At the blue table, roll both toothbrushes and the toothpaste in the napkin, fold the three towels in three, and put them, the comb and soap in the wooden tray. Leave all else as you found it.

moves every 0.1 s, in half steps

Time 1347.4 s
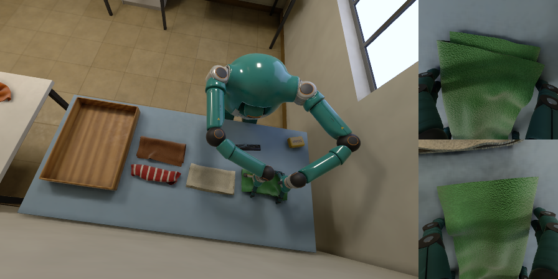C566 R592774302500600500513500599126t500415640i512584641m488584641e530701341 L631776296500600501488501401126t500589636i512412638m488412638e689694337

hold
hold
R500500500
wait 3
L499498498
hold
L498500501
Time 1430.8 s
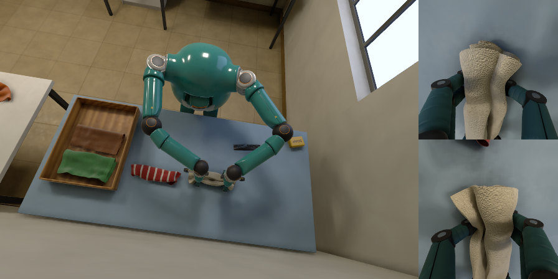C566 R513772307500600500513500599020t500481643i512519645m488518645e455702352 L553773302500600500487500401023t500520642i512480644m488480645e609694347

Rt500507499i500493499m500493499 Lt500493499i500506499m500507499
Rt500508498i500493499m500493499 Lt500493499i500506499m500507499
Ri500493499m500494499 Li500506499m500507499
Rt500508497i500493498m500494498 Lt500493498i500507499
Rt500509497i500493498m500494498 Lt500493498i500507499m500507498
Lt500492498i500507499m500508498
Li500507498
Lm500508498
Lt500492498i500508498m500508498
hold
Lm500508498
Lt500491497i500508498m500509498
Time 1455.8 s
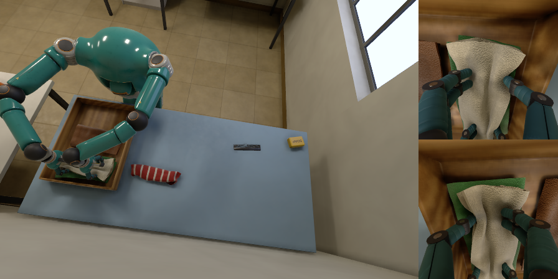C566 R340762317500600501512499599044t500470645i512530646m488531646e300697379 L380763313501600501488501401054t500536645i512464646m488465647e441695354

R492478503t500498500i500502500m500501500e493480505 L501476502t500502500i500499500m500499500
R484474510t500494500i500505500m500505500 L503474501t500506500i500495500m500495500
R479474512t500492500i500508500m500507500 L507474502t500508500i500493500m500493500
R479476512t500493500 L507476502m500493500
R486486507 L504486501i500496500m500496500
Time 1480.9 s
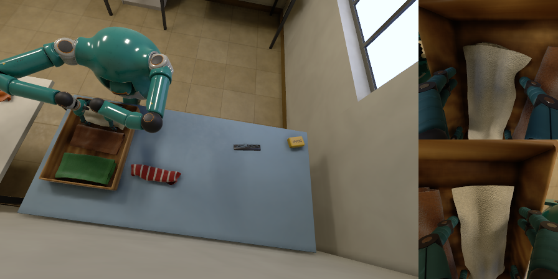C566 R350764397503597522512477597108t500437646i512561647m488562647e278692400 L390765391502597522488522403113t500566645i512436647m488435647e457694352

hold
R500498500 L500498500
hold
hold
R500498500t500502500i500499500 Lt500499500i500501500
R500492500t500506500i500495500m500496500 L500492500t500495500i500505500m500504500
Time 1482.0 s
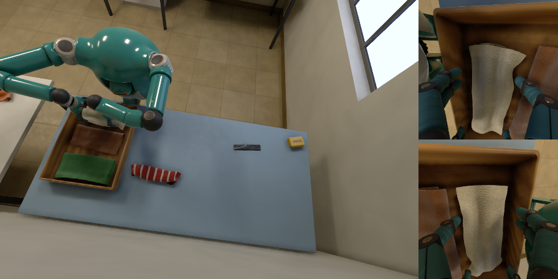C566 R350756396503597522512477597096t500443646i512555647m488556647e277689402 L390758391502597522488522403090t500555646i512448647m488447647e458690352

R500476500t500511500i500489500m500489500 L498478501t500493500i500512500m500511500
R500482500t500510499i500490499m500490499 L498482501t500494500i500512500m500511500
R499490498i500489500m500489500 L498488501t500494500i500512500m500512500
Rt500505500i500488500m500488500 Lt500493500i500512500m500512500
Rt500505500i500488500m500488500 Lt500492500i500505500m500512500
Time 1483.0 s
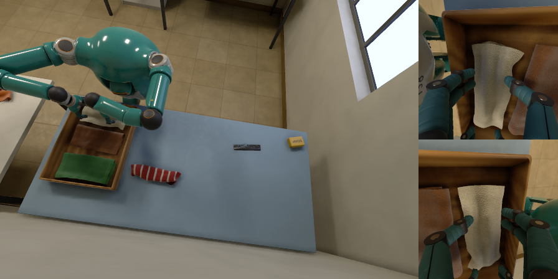C566 R350753396503597522512477597049t500464646i512530647m488531647e277687402 L389754391502597522488523403049t500537645i512470646m488471646e458688353

R493500498t500501500i500499500m500499500 L492500501t500495500i500501500 B499504500
R489500500t500506499i500497499m500496499 L491500499t500496500m500499500 B499505500
R487500500t500505500i500500499m500499500 L487500498t500497499i500503499m500503499 B499507500
R485500499i500497500m500497500 L485500499t500499500i500500501m500500499 B499508500
R485500499i500501500m500501500 L485500499t500499500i500499500m500499500 B498508500
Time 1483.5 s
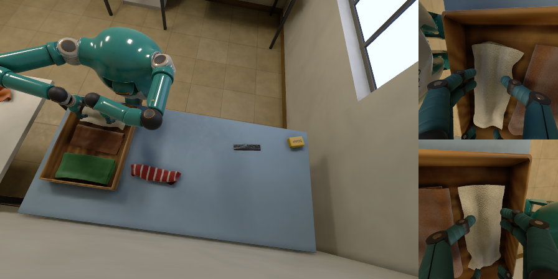C566 R350753396503597522512477597043t500469645i512528646m488528647e278686406 L390754391502597522488523403043t500531645i512471647m488471646e458688353

R481500500i500501501m500501500 L481500500 B498509500
R477500500 L477500500 B498511500
R478500497 L476500498 B498512500
R478500497 L478500497 B498512500
R475500500 L474500499 B497513500
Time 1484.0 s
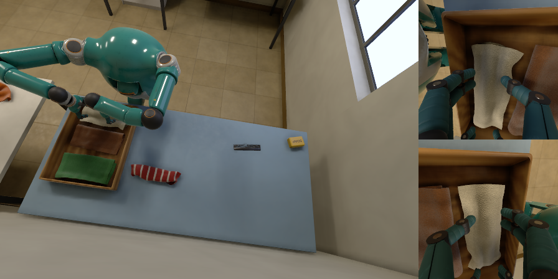C566 R350753396503597522512477597044t500469645i512530647m488530646e281685412 L390754390503597523488523403044t500531645i512470646m488470646e458688354

R470500500 L470500500 B497514500
R472500499 L472500499 B497514501
R471500497 L472500499 B497515501
R470500498 L470500498 B497515500
R468500499 L468500499 B497516500
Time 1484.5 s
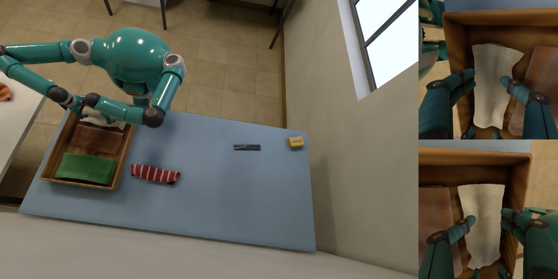C566 R350753396503597522512477597044t500469645i512530647m488530646e286683421 L390754391503597523488523403044t500531645i512470646m488470646e459689356

R468500499 L466500499500502500500 B497516500
R470500498500502500500 L468500499 B497516500
R468500499 L468500499 B497516500
R468500499 L468500499 B497516500
R468500499 L468500499 B497516500
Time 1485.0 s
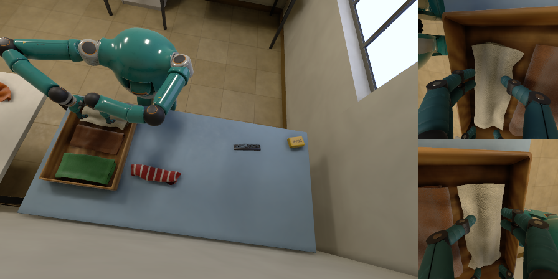C566 R350753396503597523513477597044t500469645i512530647m488530646e293681430 L390754391503597523487523403044t500531645i512470646m488470646e460690359

R467500497 L467500497 B497516500
R470500498 L468500499 B497516500
R470500498 L470500498 B497516501
R470500498 L470500498 B497515501
R472500499 L472500499 B497514500
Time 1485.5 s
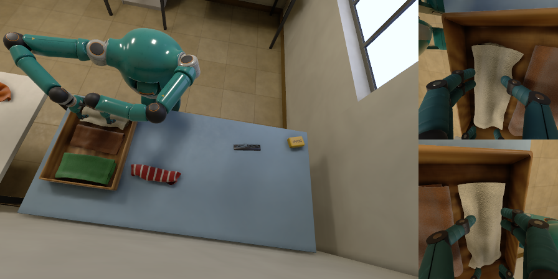C566 R351753396503597523512477597044t500469645i512530647m488530646e301680437 L390754390503597523488523403044t500531645i512470646m488470646e461690362

R472500499 L472500499 B497514500
R474500499 L472500499 B497513500
R476500498 L476500498 B497512500
R477500500 L477500500 B498511500
R478500499 L478500499 B498511500
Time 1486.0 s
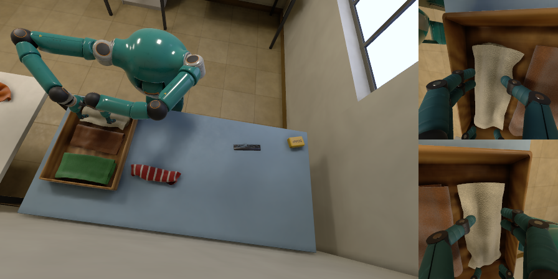C566 R351753396503597523512477597044t500469645i512530647m488530646e307678442 L390754391503597523488523403044t500531645i512470646m488470646e462691366

R482500498 L480500498 B498510500
R485500499 L483500500 B498508500
R485500499 L485500501 B499507500
R487502498 L487500500 B499506500
R491502499 L489500500 B499505500
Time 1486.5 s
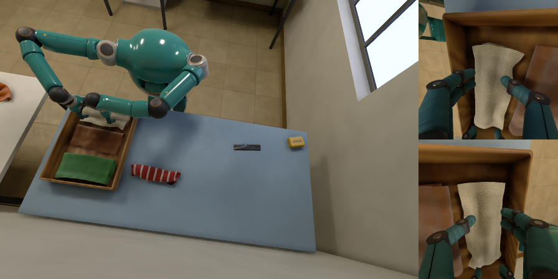C566 R351753396503597523512477597044t500469645i512530647m488530646e312678444 L390755391503597523488523403044t500531645i512470646m488470646e462691369

R494500500 L493500498 B499504500
R494500500 L496500499
B500501500
R498500501499500498500 L497500499
hold
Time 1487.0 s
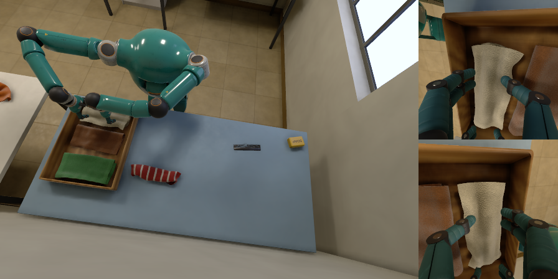C566 R351753396503597522512477597044t500469645i512530647m488530646e313677445 L390755390503597523488523403044t500531645i512470646m488470646e463691370

hold
R500500500
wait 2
R500508500492500501500t500501500i500499500m500499500 L499506503492500501500t500498500i500501500m500501500
R499514503484500503500 L497514503484500503500t500495499i500504499m500504499
R499518504482500502500 L498520505482500504500t500498500i500502500m500502500
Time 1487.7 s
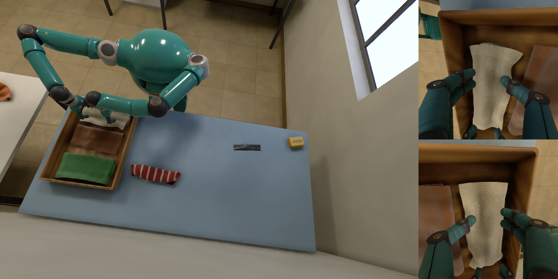C566 R351755396502599517512483598043t500469645i512529647m488529646e313676448 L390756391502599517487517402041t500529645i512470646m488471646e462690370

R499520503482500502500 L498522505482500502500t500501500m500500501
R499522503482500502500 L497522503482500502500t500502501i500499501m500499501
R501522502484500502500 L499522503484498502500
R501524502490500501500 L499522503490498501500
R501524502 L501524502496500501500
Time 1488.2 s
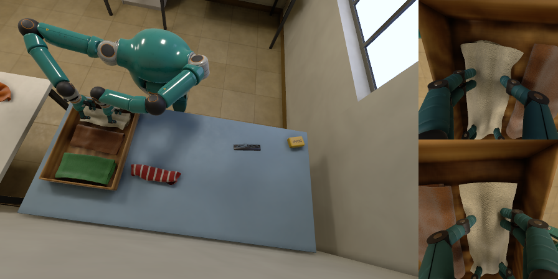C566 R350761396500600502512498599042t500470645i512529647m488529646e314674454 L389762391500600502488502401042t500530646i512471647m488471647e460689372

R500522500 L500524500
R500520500 L500520500
R500516500 L501516502
R500514500 L501514502
R500512500 L500512500
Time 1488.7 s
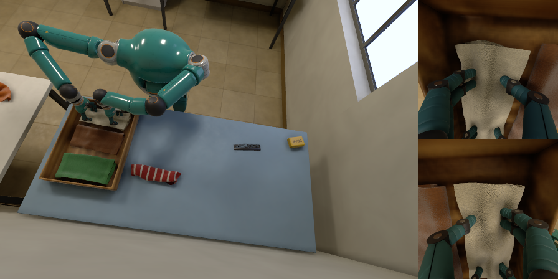C566 R351766396500600502512498599042t500470645i512529647m488529646e313676451 L389767392500600502488502401042t500530646i512471647m488471647e460692372

R500510500 L499512498
R500510500 L499512498
R498510501i500501500m500501501 L499510498
hold
Rm500502501
Ri500502501
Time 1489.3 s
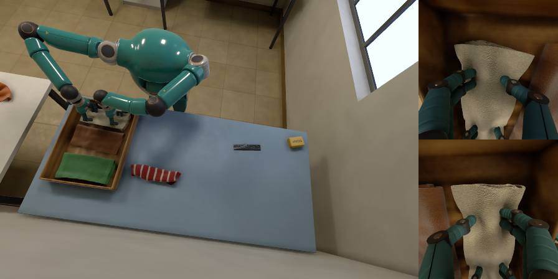C566 R351767396500600502512498599041t500470645i512528646m488528646e313676451 L389768392500600502488502401041t500530646i512471647m488471646e459693372

Rm500503501
Rt500498500i500505501m500505501 Lt500503500i500498500m500497501
Rm500506501 L501506497i500497500
R498504501t500495500i500508501m500508501 L501504497t500505500i500495500m500495501
Ri500508501m500508501 Li500495500m500495501
R499504503t500496500m500508501 Lt500504500i500496500m500496500
Rt500499500i500506501m500507501
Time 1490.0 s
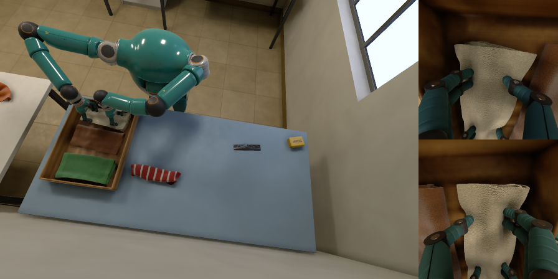C566 R351767396500600502512498599052t500465645i512534646m488533647e313676451 L389768392500600502488502401051t500535645i512467646m488465647e460693372

Rt500498500i500506501m500508501 Lt500504500i500496500m500498500
Rt500499500i500506501m500508500 L500502500m500498500
R499506503t500497500i500507500m500509500 Lt500505500i500494500m500497500
R499506503i500505500m500508500 Lm500497500
R499504503t500496500i500505500m500507500 Lt500506500i500493500m500496500
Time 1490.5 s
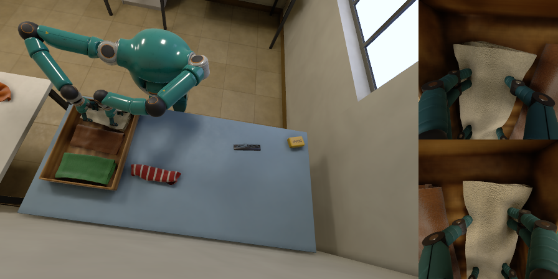C566 R351767397500600502512498599062t500463645i512542647m488542646e313676451 L389768392500600502488502401058t500539645i512463646m488462646e459693372

Rm500504500 L500502500m500496500
Rt500496500i500504500m500505500 Lt500506500i500492501m500495500
R501502502i500502500 Lm500495500
Rm500503500 L500502500t500505500
R499502503i500500501 Lt500503500i500496500
Rt500504500i500498500m500499500 Lt500497500i500502500m500502500
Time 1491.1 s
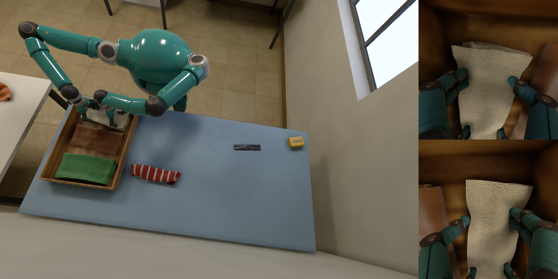C566 R351767397500600502512498599069t500458645i512545647m488545646e313676451 L389769392500600502488502401070t500544645i512457647m488457646e459693372

Rt500508499i500494500m500494500 Lt500491500i500507500m500507500
Rt500512499i500491500m500491500 Lt500487499i500510499m500510499
Ri500492500m500492500 Lt500488499i500510499m500510500
Rt500508499i500491499m500491500 Lt500489498i500510499m500510499
R499498498 L500498500
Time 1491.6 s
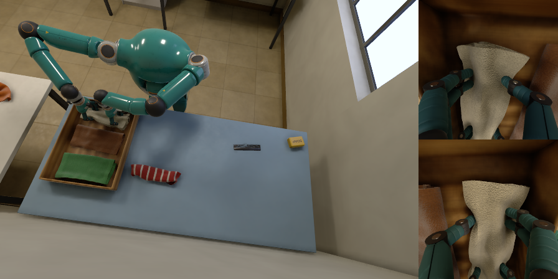C566 R351768398500600502512498599051t500469644i512538647m488537646e313676452 L389769392500600502488502401049t500532645i512466646m488466646e459693372

R499490496t500503500i500495500 L500490500t500500501i500501500m500501500
R499482496t500501501 L499482498t500510502i500493501m500493501
R499476496 L499476496t500514502i500489501m500489501
R498468494i500498500 L501468496
R495456493502500499500m500499500 L504456494502500499500
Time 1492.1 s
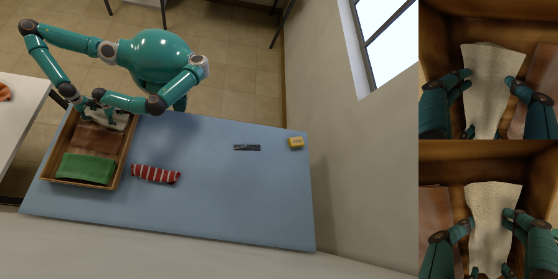C566 R350762396500600502512498599043t500473645i512532646m488532646e314674454 L389763391500600502488502401061t500540646i512461647m488461647e460689372

R493448492504500499500 L508450493504500499500
R487450492504500501500t500491500i500503500m500503500 L514450491506500498500
R477460495504500501500t500485500i500510500m500509500 L524458489
R477478500 L525476491502500499500
R488492502
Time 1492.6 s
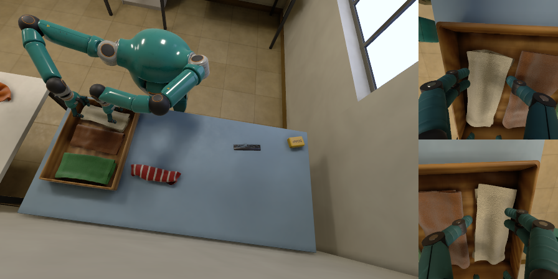C566 R346750395500600505512495599061t500461645i512538646m488538646e315672457 L394752389501600505488505401065t500542646i512459647m488460646e465683369

hold
hold
R472498504 L528498496
R443494507 L559494492
R429492510 L574492489
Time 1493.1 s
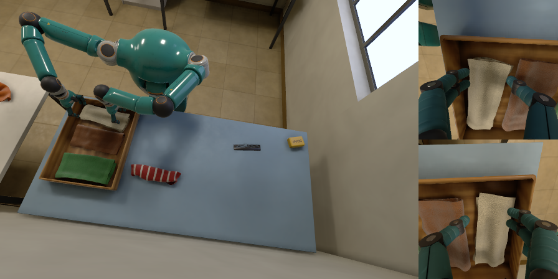C566 R339750396500600505512495599066t500458645i512541646m488540646e316670461 L400751388501600505488505401065t500542646i512459647m488460646e471682366

R423494510 L579494489
R427496509 L571494490
R443496507 L556496491
R468498505500500500500 L532498495
R490500501 L510498499
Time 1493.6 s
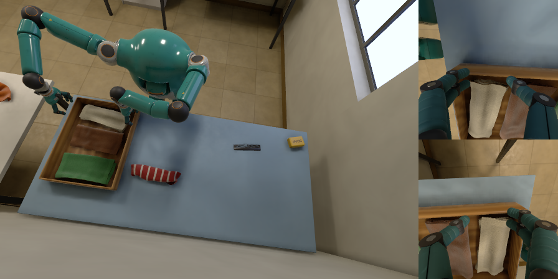C566 R323748398501600505512495599066t500458645i512541646m488540646e318668466 L417750386500600505488505401065t500542646i512459647m488460646e487681360

hold
hold
hold
hold
hold
R502500499
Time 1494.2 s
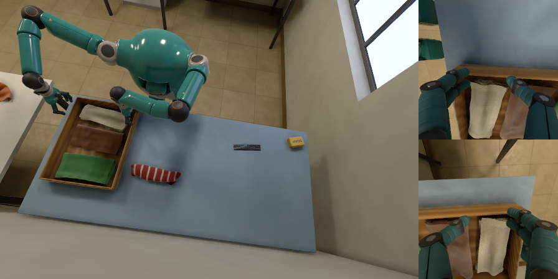C566 R323748398501600505512495599066t500458645i512541646m488540646e318668466 L417749386501600505488505401065t500542646i512459647m488460646e487680360

hold
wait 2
Rt500492500i500508500m500509500
Rt500484500i500516500m500517500
Rt500480500i500521500m500521500
Rt500485500i500515500
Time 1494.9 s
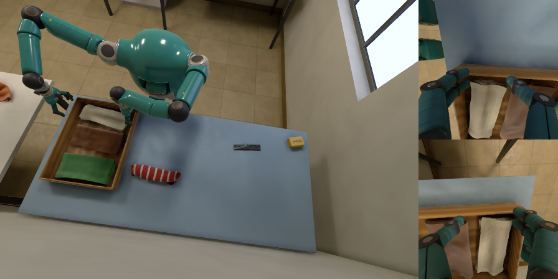C566 R323748398501600505512495599094t500444645i512555647m488555647e318668466 L417749386501600505488505401065t500542646i512459647m488460646e487680360

hold
Rm500503500
hold
hold
hold
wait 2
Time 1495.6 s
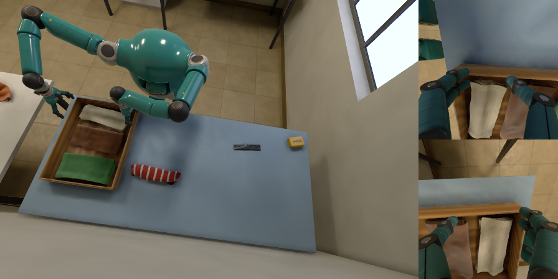C566 R323748398501600505512495599110t500436645i512562647m488563646e318668466 L417749386501600505488505401065t500542646i512459647m488460646e487680360

hold
R504500499t500511500i500492500m500491500 L496500499t500492500i500508500m500508500
R508500499t500514500i500488500m500488500 L491500499t500488500i500512500m500512500
R512500498498500501500i500488500m500488500 L489500498498500501500t500488500i500512500m500512500
R512500498i500488500m500488500 L487502498t500488500i500512500m500512500
R515500499498500501500t500503500i500488500m500488500 L487502498498500501500t500487500i500513500m500512500
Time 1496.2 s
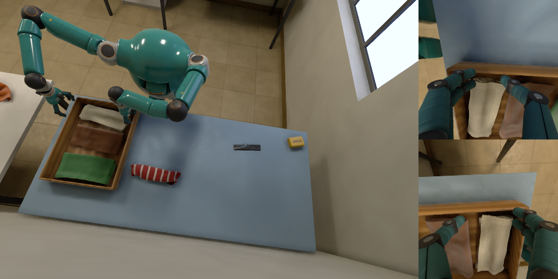C566 R325748398500600504512496599083t500449645i512549647m488550647e318668466 L415750386501600504488504401040t500529646i512472647m488472647e484681361

R515500499t500503500i500488500m500488500 L487500498t500487500i500513500m500512500
R514500497498500501500t500506500i500488500m500488500 L485500499498500501500t500497499i500502499m500502500
R516500497t500508500i500488500m500488500 L482500498t500493498i500505499m500505499
R516500498497500499500t500509500i500488500m500488500 L484500497498500501500t500498500i500501500m500501500
R516500498t500509500i500488500m500488500 L484500497t500494499i500505499m500504499
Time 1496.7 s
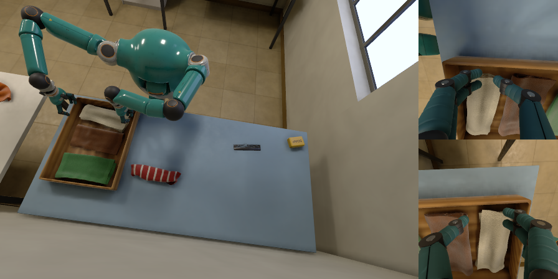C566 R330748397500600502512498599057t500458645i512532647m488532647e318668466 L410750385500600503488503401017t500516645i512482646m488482646e481681362

R516500498498500501500t500512500i500488500m500488500 L482502498498500501500t500493497i500507498m500506498
R518502498498500501500t500512500i500488500m500488500 L480502498t500499500i500501500m500501500
R518502498t500512500i500495500m500493500 L480500498498500501500t500498500i500502500m500502500
R518502498t500512500i500495500m500495500 L483500500t500504502i500498501m500500501
R516500498498500501500t500512500i500496500m500496500 L482500498498500501500i500499501m500500501
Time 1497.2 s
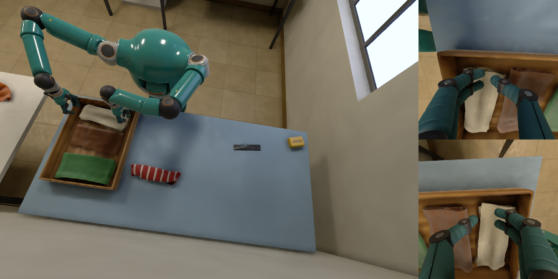C566 R334749397500600501512499599029t500473645i512519647m488518647e317668465 L406750385500600501488501401010t500513644i512486646m488485646e476681363

R516500498t500501499i500497499 L480502498498500501500
R518502498t500504498i500493498m500494498 L478502499498500501500
R520504497t500501500i500499500m500499500 L477504500
R520506497t500506499i500498499m500498499 L474506499
R523508498t500508498i500496499m500496499 L471506497
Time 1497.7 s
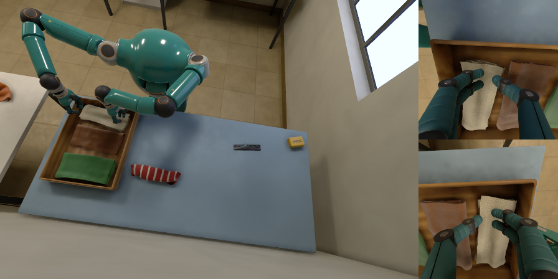C566 R340749396500600500512500599015t500482645i512514646m488514646e317669463 L399751384500600500488500401014t500515645i512485647m488485647e471682366

R525508498t500501501i500501501m500501501 L470508500
R524510496t500499501i500500501m500500501 L470510500
R522512496t500502500i500498500m500498500 L472512499
R522512496t500500501i500502500m500502500 L472514499
R520514497 L474514499
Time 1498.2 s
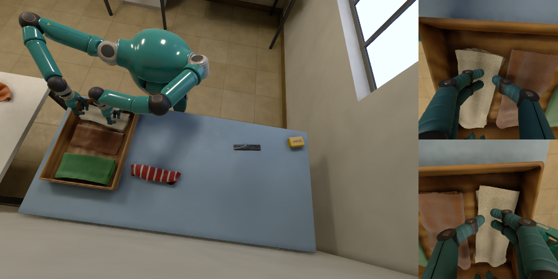C566 R346752395500600500512500599009t500486644i512512646m488512646e315671459 L391754384500600500488500401014t500515645i512485647m488485647e464685370

R516514498i500503501 L480514498
R510514499 L485514499
R506514500 L491512499
R504516501 L496514499
R502516499 L500516500
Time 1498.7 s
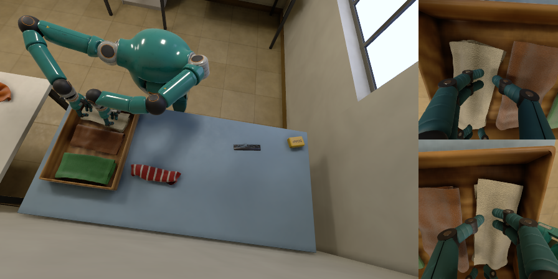C566 R349756395500600500512500599014t500484646i512515647m488515646e315672456 L388758383500600500488500401014t500515645i512485647m488485647e460687371

R500518500 L500518500
R500520500 L500520500
R500522500 L500522500
R500520500 L499520498
R500520500 L499518498
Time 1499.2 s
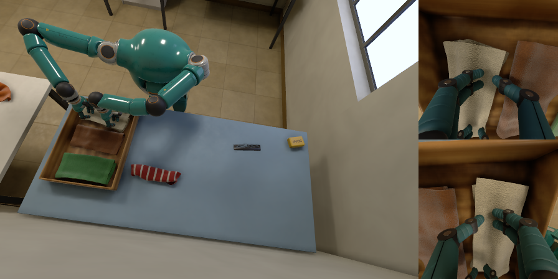C566 R349762395500600500512500599014t500484646i512515647m488515646e314674453 L388763383500600500488500401014t500515645i512485647m488485647e460690371

R500518500 L500518500
R500516500 L500516500
R500512500 L500512500
R500506500 L500506500
L500502500
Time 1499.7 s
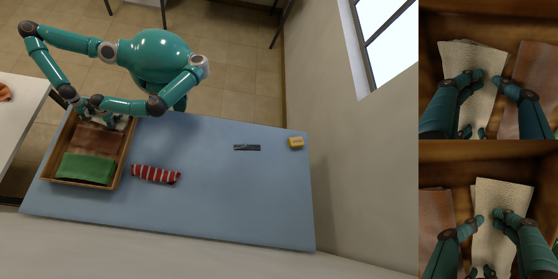C566 R349766395500600500512500599014t500484646i512515647m488515646e313675452 L388767383500600500488500401014t500515645i512485647m488485647e460693371

hold
hold
R499502496 L499500498
R499502492 L499502496
R499502490 L498502494
R498504488 L500502494
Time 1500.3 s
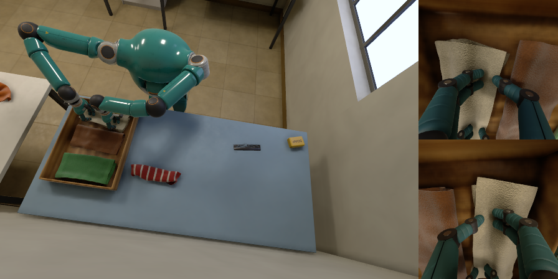C566 R349766393500600500512500599014t500484646i512515647m488515646e313676451 L387767382500600500488500401014t500515645i512485647m488485647e460693371

R498504488 L500502494
R499502490 L498502494
R499502490 L499502496
R499502492 L501502496
R500502494
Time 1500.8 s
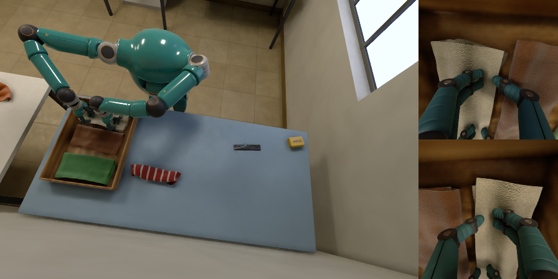C566 R349767391500600500512500599014t500484646i512515647m488515646e313678448 L387768381500600500488500401014t500515645i512485647m488485647e460693371

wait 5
R498500501
hold
hold
hold
R499502498m500500501 L499502498
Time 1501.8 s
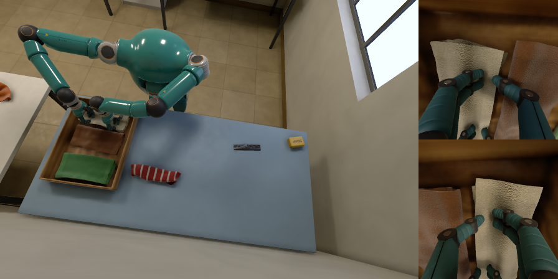C566 R348767390500600500512500599014t500484646i512515647m488515646e313678448 L387768381500600500488500401014t500515645i512485647m488485647e460693371

R498504494 L499504496
R499504490 L499504496
R499504490 L498504494
R498504488 L500504494
R498504488t500499500 L501504496
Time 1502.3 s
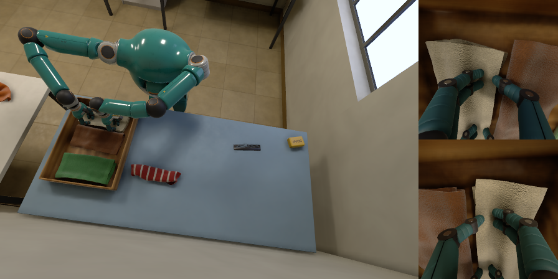C566 R348767388500600501512500599014t500484646i512515647m488515647e313679446 L387768380500600500488500401014t500515645i512485647m488485647e460694371

R499504490m500499499 L499502496
R499502492 L499502496
hold
R499502498 L499502498i500501500m500501500
hold
hold
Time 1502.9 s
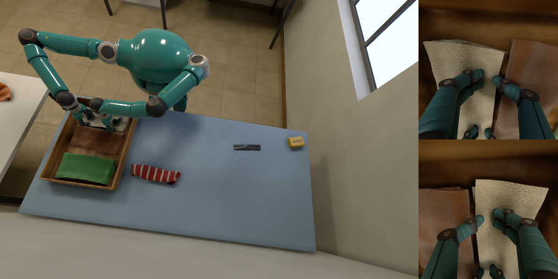C566 R348768387500600500512500599014t500484645i512515647m488515647e313680445 L387769379500600500488500401013t500515645i512485647m488485647e460694371

R500492500 L499492498
R500482500 L500482500
R500474500 L500474500
R500470500t500496500i500504500m500504500 L501470502t500505500i500496500m500496500
R500464500t500488500i500513500m500513500 L503462501t500513500i500487500m500487500
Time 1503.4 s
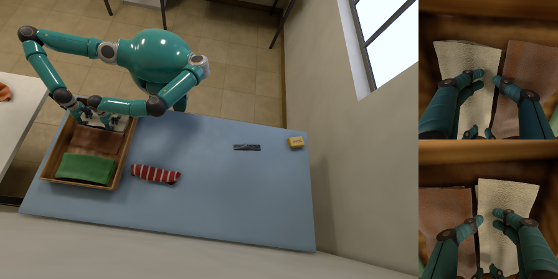C566 R348761387500600500512500599018t500482646i512517647m488516647e313678447 L387763379500600500488500401017t500518645i512484647m488484647e460691371

R499458498t500488500 L505458502t500513500i500487500m500487500
R500450500 L507452502t500509500
R500450500 L510448503
R500456500 L510454503
R500464500 L507464502
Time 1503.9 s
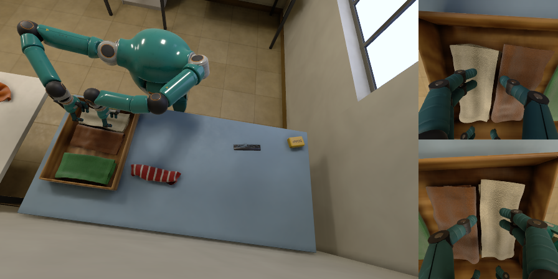C566 R348749387500600500512500599040t500471646i512528647m488528647e314674450 L389750380500600500488500401040t500529645i512472647m488472647e463684370

R500480500 L505482502
L502494499
hold
hold
R514498485t500496500i500504500m500504500 L516498486t500504500i500496500m500496500
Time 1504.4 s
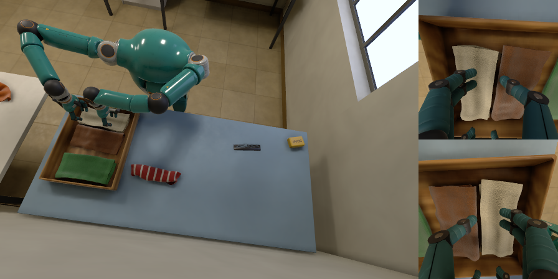C566 R348747386500600500513500599040t500471646i512528647m488528647e314674451 L390748379500600500488500401040t500529645i512472647m488472647e463682370

R528498471t500490500i500510500m500510500 L536498468t500510500i500490500m500490500
R537498461 L547498458
R540496458m500507500e501520438 L552496454
R544494455 L555494451
R547494454 L559494450
